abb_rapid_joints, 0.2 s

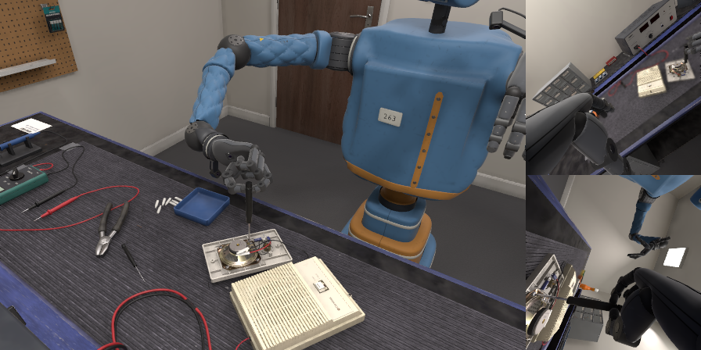R joints 105 46 -125 76 -144 -53 166, 651 -175 139, 77 60 -20, -54 79 29, 0, tips 17 35 107, 25 56 110, 6 45 64, -14 43 56. L joints 114 51 -67 125 85 -103 71, 438 201 280, 0 0 -100, -100 0 0, 96, tips 17 13 122, 29 -106 123, 6 -107 125, -18 -107 121. Torso joints 329. Camera 1105 159 548, -69 -46 -55, -55 83 0
T_ROB_R: MoveAbsJ [105.0,45.9,-124.7,76.2,-143.7,-53.3,166.4], vmax, fine, tool0;
T_ROB_R: g_MoveTo 0.0;
T_ROB_R: Set_thumb [17.0,34.8,107.2];
T_ROB_R: Set_index [24.7,55.9,110.1];
T_ROB_R: Set_middle [5.6,44.8,63.7];
T_ROB_R: Set_ring [-13.6,43.2,56.4];
T_ROB_L: MoveAbsJ [114.5,50.7,-67.2,124.7,84.6,-103.3,71.1], vmax, fine, tool0;
T_ROB_L: g_MoveTo 96.0;
T_ROB_L: Set_thumb [16.9,12.6,122.0];
T_ROB_L: Set_index [29.1,-106.0,123.5];
T_ROB_L: Set_middle [5.6,-106.9,124.6];
T_ROB_L: Set_ring [-18.0,-107.0,121.0];
Set_torso [328.7];

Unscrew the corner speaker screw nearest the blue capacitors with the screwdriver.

T_ROB_R: MoveAbsJ [103.4,40.0,-126.5,63.5,-148.0,-68.1,171.8], vmax, fine, tool0;
T_ROB_R: Set_thumb [21.0,47.6,102.0];
T_ROB_R: Set_index [23.7,40.6,98.8];
T_ROB_R: Set_ring [-13.5,43.3,56.4];
T_ROB_L: MoveAbsJ [114.5,50.7,-67.2,124.7,84.6,-103.3,71.0], vmax, fine, tool0;
